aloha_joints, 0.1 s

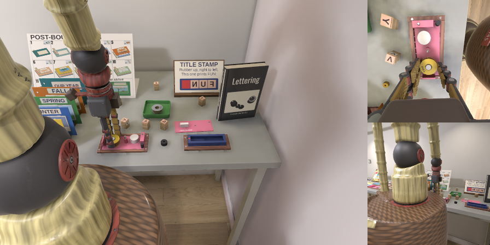R joints -22 -4 47 118 0 19 90, 348 130 33, 0 0 -100, -93 -37 0, 40. Torso joints 263. Base. Camera -81 -252 567, 71 23 -66, 32 -95 2
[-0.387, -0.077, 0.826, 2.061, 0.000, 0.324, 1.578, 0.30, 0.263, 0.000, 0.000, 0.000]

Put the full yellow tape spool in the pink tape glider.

[-0.387, -0.072, 0.829, 2.058, -0.001, 0.320, 1.579, 0.39, 0.263, 0.000, 0.000, 0.000]
